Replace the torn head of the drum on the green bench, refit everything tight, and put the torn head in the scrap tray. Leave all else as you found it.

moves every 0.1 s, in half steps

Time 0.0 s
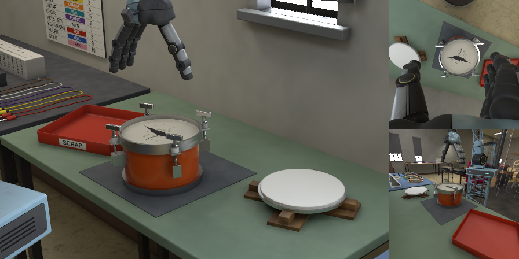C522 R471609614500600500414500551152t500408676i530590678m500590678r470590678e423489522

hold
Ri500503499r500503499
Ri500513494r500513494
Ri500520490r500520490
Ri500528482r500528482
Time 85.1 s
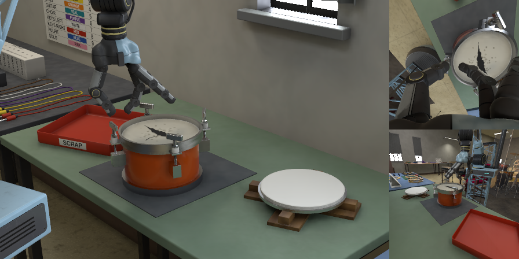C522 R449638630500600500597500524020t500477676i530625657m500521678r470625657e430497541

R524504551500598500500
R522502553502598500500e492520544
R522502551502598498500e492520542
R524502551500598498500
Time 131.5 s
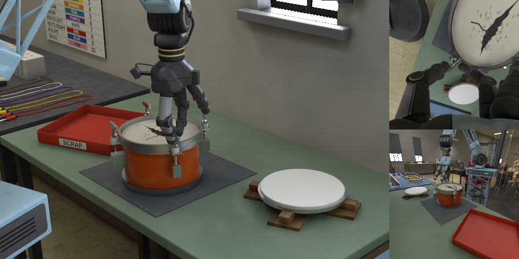C522 R484645604500600500543500590020t500477676i530625657m500521678r470624657e455502519

R500466502500606500500e450474515
R498470502500608502500t500501500e456478514
R500482500500606502500t500499500e462484515
R500492500500604500500e465488521
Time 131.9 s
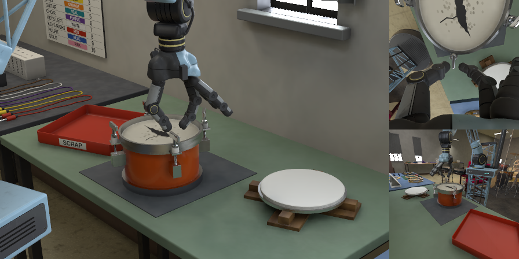C522 R484640604500600500589500545019t500479676i530625657m500521678r470624657e446497522

R498498502500602500500e469492522
R500500500500602500500
R500500498500600500500
R500500500500598500500
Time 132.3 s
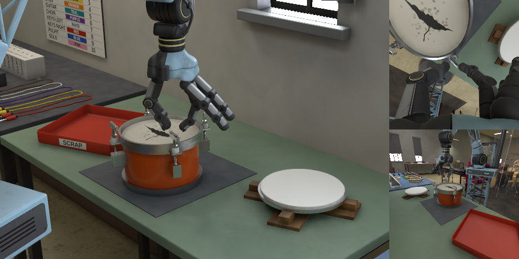C522 R483640604499600500597501475020t500478676i530625657m500521678r470624657e440496527

R498498500500598498500
R500500500500598500500e479498516
R500500500500598500500
R502500500500596500500
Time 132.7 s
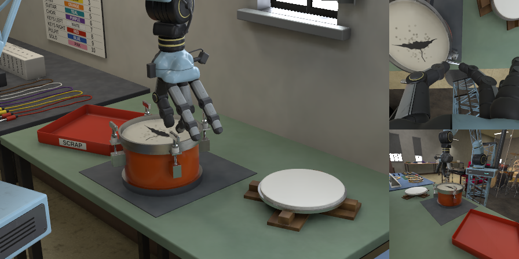C522 R484640604500600500552500415020t500478676i530625657m500521678r470624657e435495530

R500500502500596500500
R498500502500598500500
R500500500500598500500e483498515
R500502498500582500500
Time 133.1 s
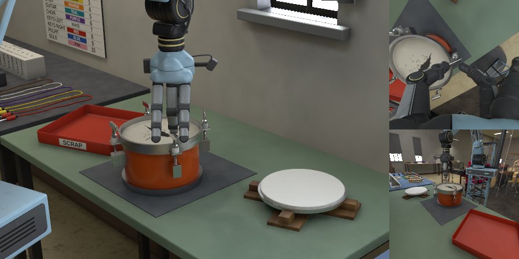C522 R483640604500600500488500401020t500478676i530625657m500521678r470624657e430495534

R500508498500560500500
R500514500498544500500
R500516500498538500500
R500514500500538500500
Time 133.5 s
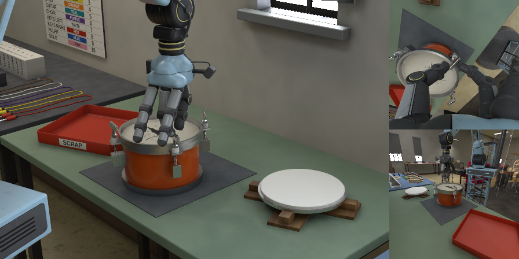C522 R483642604500600500457500410020t500478676i530625657m500521678r470624657e429495537

R500514500500534500500
R500518500500494500500e497506517
R500524500500444500500e512508510
R500518500500408498500e524506496
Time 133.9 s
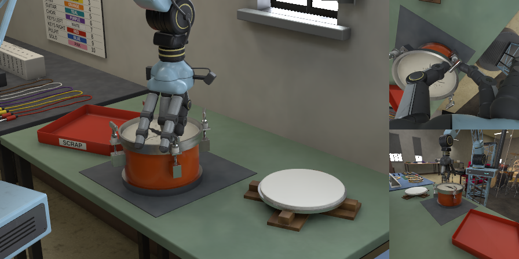C522 R483646604500600500470500404020t500478676i530625657m500521678r470624657e430497540

R502508498500400500500
R502502500500398500500
R500500500500398500500m500499500
R500500500500398500500
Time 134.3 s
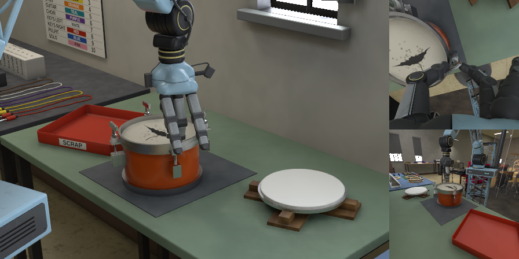C522 R483647604500600500540500408021t500477676i530625657m500522678r470624657e435497537

R500500500500398500500m500498500
R502500500500396500500e532504474
R500500500500396500500
R500500500500396502500m500498500
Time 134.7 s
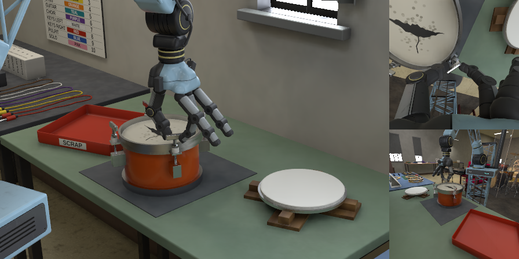C522 R483647604500600500586499450021t500477676i530625657m500521678r470624657e440498532

R500500500500396502500m500498500
R500500500500396500500
R500500500500398500500e534508473
R500500500500398500500t500501500
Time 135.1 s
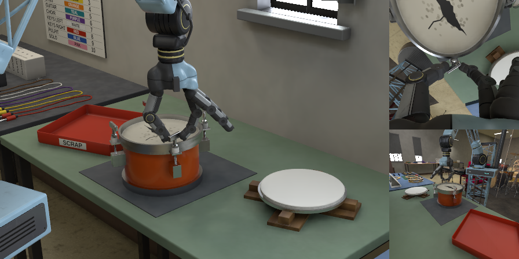C522 R483647604500600500596500528020t500477676i530625657m500520678r470624657e446499528

R502500498500398502500
R502500498500396500500
R502500498500396500500m500500499e537514471
R502500498500396500500m500501500
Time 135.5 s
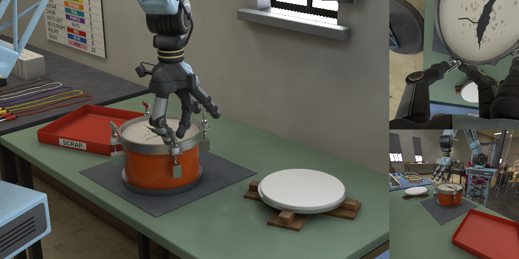C522 R483647604500600500561500579020t500476676i530625657m500520678r470624657e452501522

R502498500500416500500m500501500
R502486500500486500500t500502500
R500474500500560500500e470484505
R500466500500602500500
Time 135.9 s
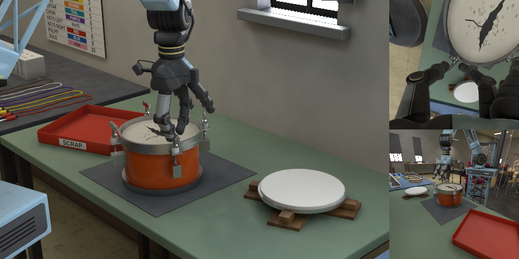C522 R483643604500600500555500584019t500477676i530625657m500520678r470624657e453501520

R498468500500608502500
R500478502500606502500t500499500
R500490502500604500500t500499500
R500498500500602500500e471492522
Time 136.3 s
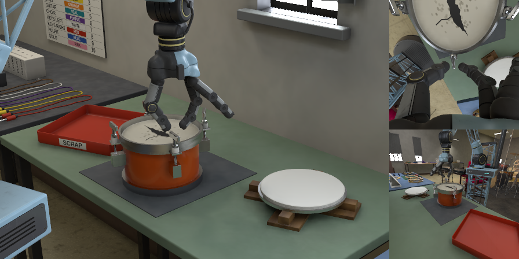C522 R483640604500600500597500525019t500477676i530625657m500520678r470624657e444497524

R498500500500602500500
R500500498500602500500
R500500500500600500500
R500498500500598500500e477496517
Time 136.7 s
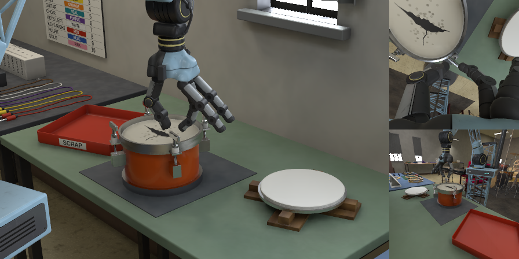C522 R483640604499600500590501456020t500477676i530625657m500520678r470624657e439496528

R500498500500596500500
R500500500500596500500
R498500502500596498500
R500500500500598498500
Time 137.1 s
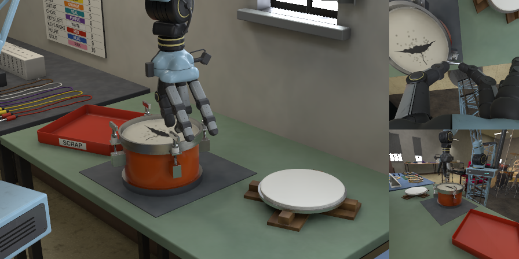C522 R483640604500600500543500410020t500477676i530625657m500520678r470624657e434495531

R500500500500598500500e483498515
R500500500500598500500
R500502500500588500500
R500506500500568500500
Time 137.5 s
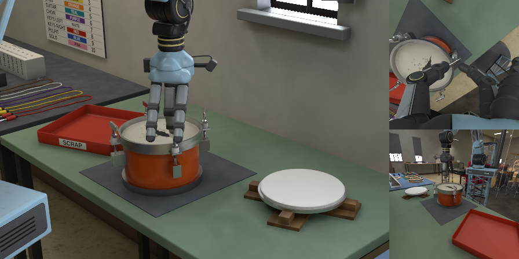C522 R483640604500600500480500402020t500477676i530625657m500520678r470624657e430494535

R500512500500548500500
R502516500500540500500
R500516500500538500500
R498514500500538500500
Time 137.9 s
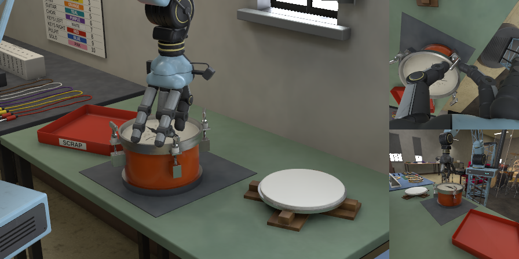C522 R483642604500600500455500411020t500477676i530625657m500520678r470624657e429495538

R500512498500528500500e489504518
R500506500500514500500
hold
hold
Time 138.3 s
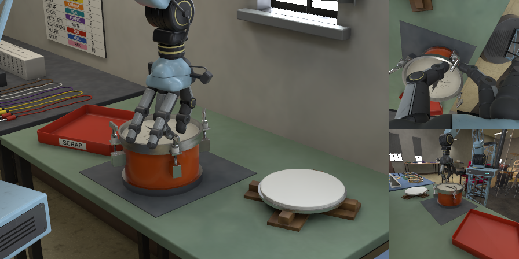C522 R483644604500600500444500417020t500477676i530625657m500520678r470624657e427496540

hold
R498510500500462500500
R500520500500424500500
R502518498498400500500
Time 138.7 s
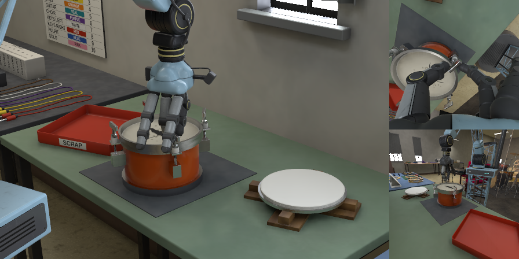C522 R483646604500600500474500403021t500477676i530625657m500521678r470624657e430496540

R502506500500400500500
R500500500500400500500e528502476
R502500500500398500500
R502500500500396500500
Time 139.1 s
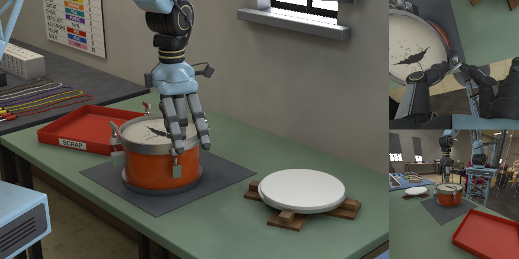C522 R483647604500600500535500406021t500477676i530625657m500522678r470624657e435497536

R500500500500396500500m500498499
R500500500500396500500
R500500500500396500500e532504474
R500500500500398500500m500498499
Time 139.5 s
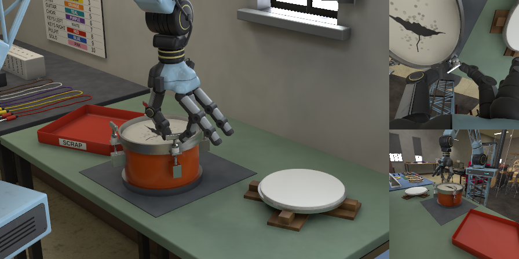C522 R483647604500600500592499461021t500477676i530625657m500521678r470624657e440498532

R500500500500398502500
R500500500500396502500t500501499
R500500500500396500500m500498500
R500500498500396500500e534510473
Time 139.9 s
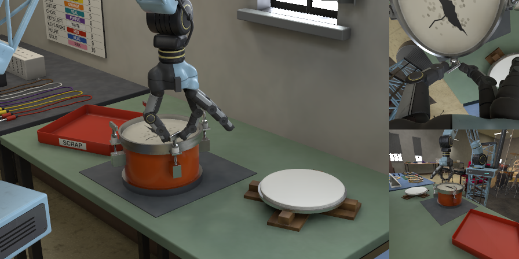C522 R483647604500600500597500523021t500476676i530625657m500521678r470624657e446499527

R500500498500398500500t500502499
R502500498500398500500
R502498500500396500500m500499500e538514473
R502500500500396500500t500502500m500501500
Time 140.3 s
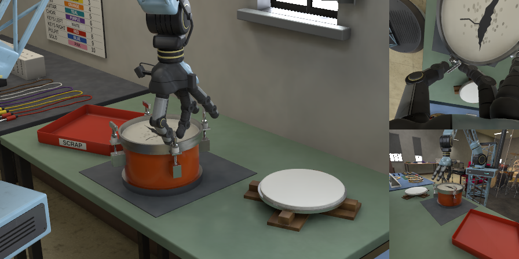C522 R483647604500600500558500581020t500477676i530625657m500520678r470624657e453501522

R504494499500428500500
R502482500500502500500
R498472502500570500500
R498466500500604502500e452476513
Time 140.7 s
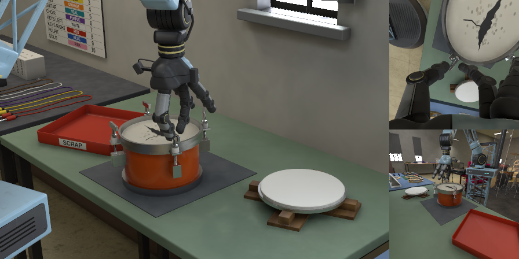C522 R483643604500600500558500582019t500478676i530625657m500520678r470624657e452500520

R498468500500610502500e455478512
R502480500500608500500t500499500e462484515
R500492502500604500500
R500500500500602500500
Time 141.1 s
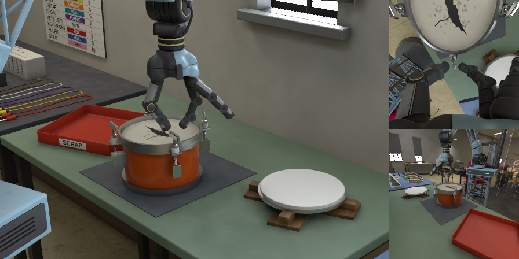C522 R483640604500600500598500521020t500477676i530625657m500520678r470624657e444497523

R500500500500602500500
R500500500500600500500
R498498502500598500500
R500498500500596500500e479496516
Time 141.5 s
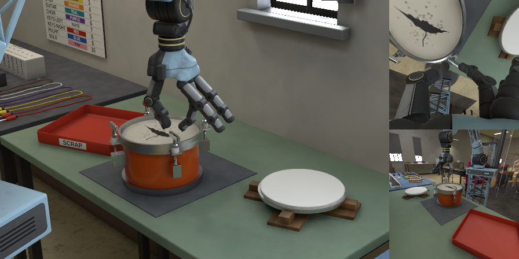C522 R483640604500600500592500461020t500477676i530625657m500520678r470624657e438495528

R500500498500596500500
R500502500500598500500
R500500500500598500500
R500500500500598500500
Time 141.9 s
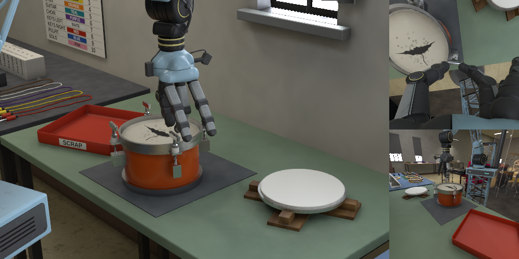C522 R483640604500600500539501408020t500477676i530625657m500520678r470624657e434495531

R500500500500598500500e482498513
R500500500500596500500
R500502500498584500500
R500508500498564500500
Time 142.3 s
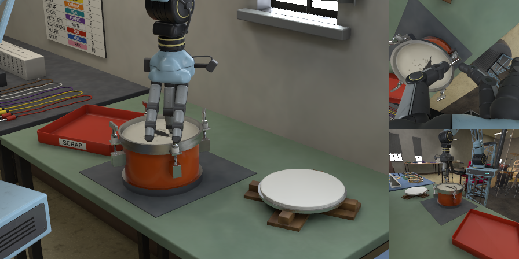C522 R483640604499600500478500403020t500477676i530625657m500520678r470624657e430494535

R500512500500546500500
R500514500500538498500
R500514500500538500500
R498516500500536500500
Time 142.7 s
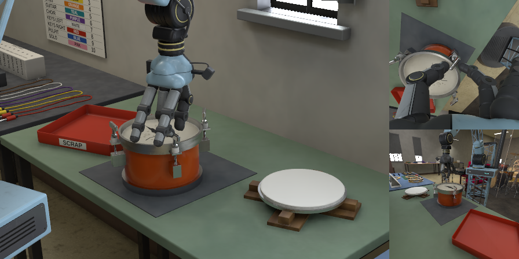C522 R483643604500600500451500413020t500477676i530625657m500520678r470624657e429495538

R502520500500500500500e499506516
R500522498500446500500
R500518500500410500500
R500510498500400500500
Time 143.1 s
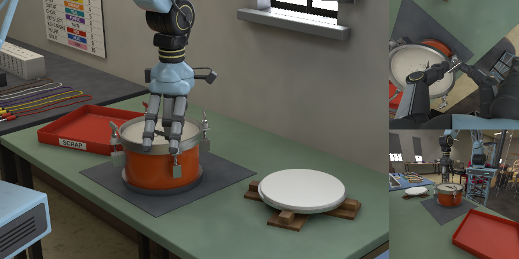C522 R483646604500600500478500403021t500477676i530625657m500521678r470624657e431497539

R502500500500400500500
R500500500500400500500
R502500500500400500500e528502476
R502500500500400500500
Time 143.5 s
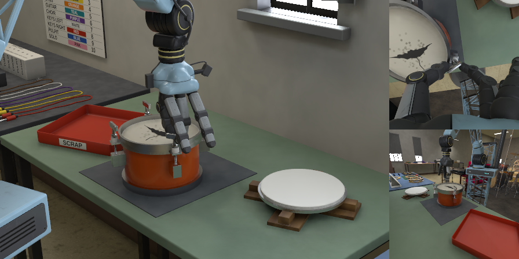C522 R483647604500600500553500415022t500477676i530625657m500522678r470624657e435497536

R502500500500398500500
R500500500500398500500t500501500m500498500
R500500500500396500500e530506474
R500500500500396500500
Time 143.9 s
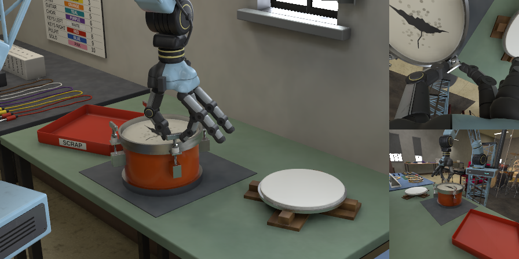C522 R483647604500600499596500471021t500476676i530625657m500521678r470624657e441498531

R500500500500396502500
R500500500500398502500
R500500500500398500500t500502499e536508473
R500500498500396500500
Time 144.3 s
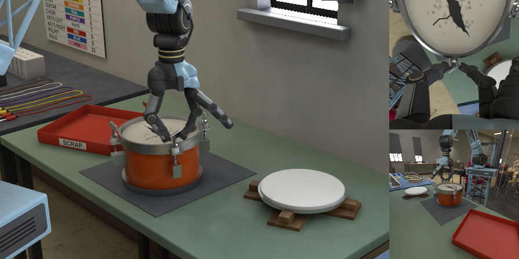C522 R483646604500600500594500533021t500476676i530625657m500521678r470624657e447499527

R502500498500396500500
R502500498500396500500
R502500500500398500500m500500499e539516470
R502498500500406500500t500502500m500501500
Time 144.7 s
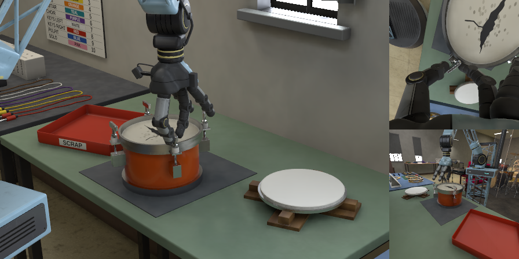C522 R483646604500600500541500591020t500477676i530625657m500520678r470624657e454501521

R504488499500470502500m500501500
R500476500500546502500
R498466502500598500500t500502499
R498466500500610500500
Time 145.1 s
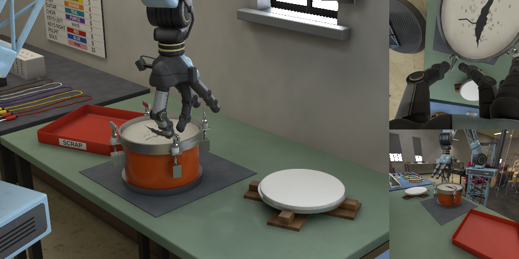C522 R483643604500600500560500580019t500478676i530625657m500521678r470624657e451500520

R500476500500608500500t500499500e456480516
R500488500500604500500e468488516
R500498500500602500500
R500500500500602500500
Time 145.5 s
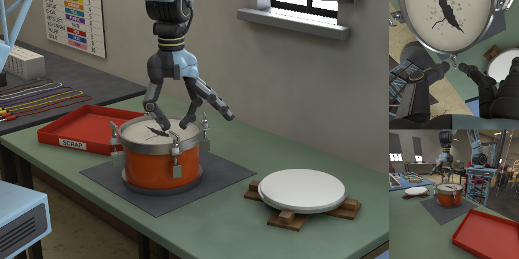C522 R483640604500600500598500519019t500478676i530625657m500521678r470624657e443497524

R500500500500600500500
R500498500500600500500
R500498500500598500500
R500498500500598500500e481496516
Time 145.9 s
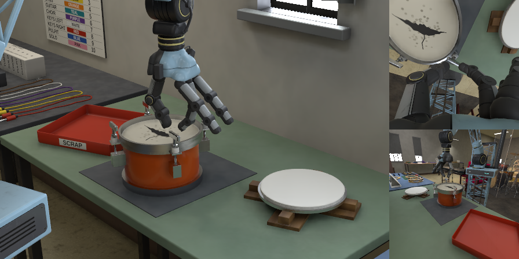C522 R483639604500600500583500444020t500477676i530625657m500521678r470624657e437495528

R500502500500596500500
R500502500500596500500
R498500500500598500500
R500498500500598500500
